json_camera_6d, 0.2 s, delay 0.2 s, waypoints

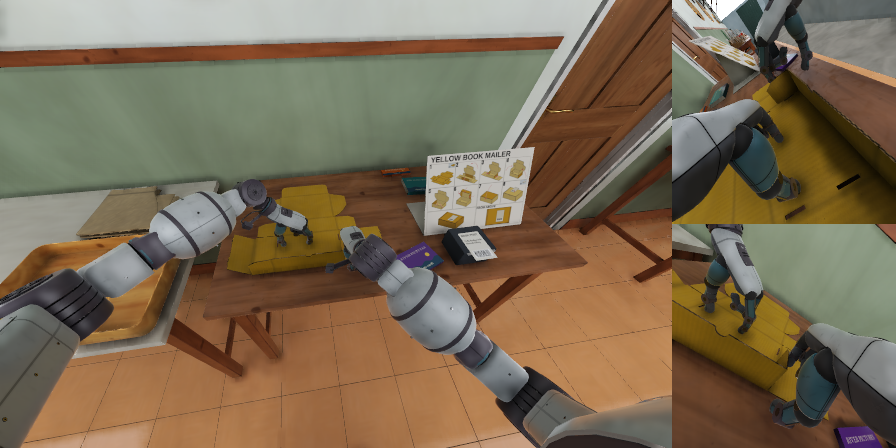R 42 103 756, -2 55 84, -14 -83 54, 42, tips 21 15 148, 21 101 150, 8 54 93. L -148 66 838, 0 68 73, -100 7 -6, 48, tips 21 -10 153, 21 -104 154, 9 -54 91. Base. Head -9 47. Camera 1460, 0 -68 -73
{"right": {"position": [0.042, 0.103, 0.756], "rotation": [-0.991, 0.104, -0.090, -0.136, -0.831, 0.540], "gripper": 0.042, "thumb": [0.021, 0.015, 0.148], "index": [0.021, 0.101, 0.150], "middle": [0.008, 0.054, 0.093]}, "left": {"position": [-0.148, 0.066, 0.838], "rotation": [0.094, 0.729, -0.678, -0.996, 0.072, -0.061], "gripper": 0.048, "thumb": [0.021, -0.010, 0.153], "index": [0.021, -0.104, 0.154], "middle": [0.009, -0.054, 0.091]}, "base": [0.000, 0.000, 0.000], "head": [-0.150, 0.822]}

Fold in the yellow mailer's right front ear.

{"right": {"position": [-0.005, 0.123, 0.743], "rotation": [-0.992, 0.099, -0.083, -0.128, -0.835, 0.536], "gripper": 0.042, "thumb": [0.021, 0.015, 0.148], "index": [0.021, 0.101, 0.150], "middle": [0.008, 0.054, 0.093]}, "left": {"position": [-0.149, 0.074, 0.845], "rotation": [0.094, 0.727, -0.680, -0.996, 0.070, -0.063], "gripper": 0.051, "thumb": [0.021, -0.009, 0.153], "index": [0.021, -0.106, 0.155], "middle": [0.009, -0.054, 0.090]}, "base": [0.000, 0.000, 0.000], "head": [-0.151, 0.822]}
